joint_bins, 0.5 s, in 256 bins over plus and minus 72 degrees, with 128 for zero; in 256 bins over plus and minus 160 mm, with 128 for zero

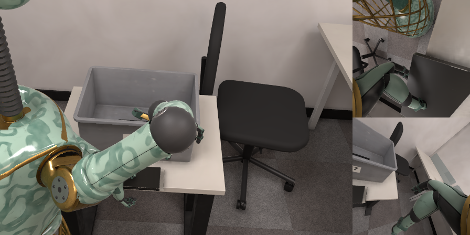R joints 152 34 29 131 74 42 -87, 390 -155 289, 0 0 -100, 100 0 0, 81, tips 13 -10 103, 18 89 104, 3 90 105. L joints 33 16 95 87 13 58 106, 355 6 -7, 83 4 -55, 47 47 75, 60, tips 12 -2 105, 18 -74 106, 4 -75 105. Torso joints 685. Camera -133 -598 991, 55 50 -66, 72 -69 7

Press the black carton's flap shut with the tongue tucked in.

128 128 128 128 128 128 128 255 128 128 128 128 128 128 128 128 128 127 123 125 133 117 142 133 148 128 125 127 128 131 128 128 131 128 128
